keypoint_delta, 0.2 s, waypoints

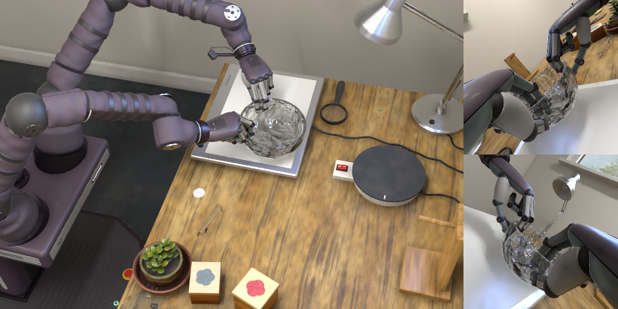R -39 1329 1209, 47 86 21, 79 -51 35, 2, tips 15 36 139, 24 53 140, 6 53 140, -10 36 58, -23 36 52. L 9 1328 1333, 17 91 -37, -37 40 84, 2, tips 15 -38 139, 24 -54 140, 5 -55 140, -9 -37 57, -23 -35 52. Camera 1428, -4 76 65, 100 5 0

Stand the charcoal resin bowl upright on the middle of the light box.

R472503603504498500497503497t503525489i497485494m499488493r500500500l500499500 L472503602502499495498502503t503474489i497513494m500513493r500501500l500500500
